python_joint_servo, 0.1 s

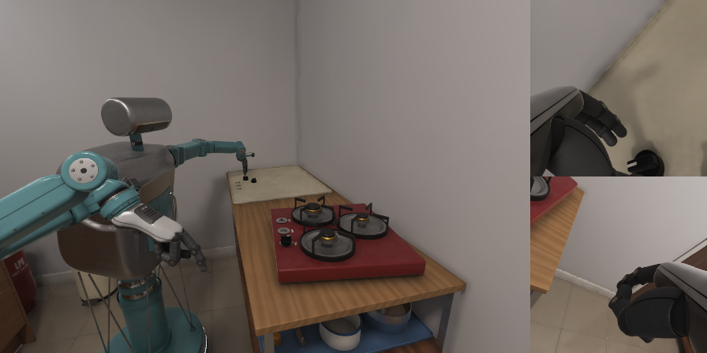R joints 124 102 -81 130 -97 85 -144, 403 -440 233, 0 0 -100, 99 -17 0, 0, tips 32 78 95, 29 110 121, 5 40 64. L joints 95 86 -95 48 64 -61 68, 355 840 61, 0 0 -100, 8 -100 0, 46, tips 16 -16 125, 21 -77 125, 4 -77 125. Torso joints 194. Base. Camera 626 -828 529, -7 95 -29, 100 6 -5
right.servo_j([2.164, 1.782, -1.411, 2.262, -1.690, 1.489, -2.513])
right.gripper.move(0.000)
right.move_thumb(0.032, 0.078, 0.095)
right.move_index(0.029, 0.110, 0.121)
right.move_middle(0.005, 0.040, 0.064)
left.servo_j([1.657, 1.498, -1.657, 0.831, 1.120, -1.072, 1.182])
left.gripper.move(0.046)
left.move_thumb(0.016, -0.016, 0.125)
left.move_index(0.021, -0.077, 0.125)
left.move_middle(0.004, -0.077, 0.125)
torso.move(0.194)
base.move(0.000, 0.000, 0.000)

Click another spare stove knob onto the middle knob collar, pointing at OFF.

left.servo_j([1.608, 1.491, -1.678, 0.829, 1.150, -1.026, 1.214])
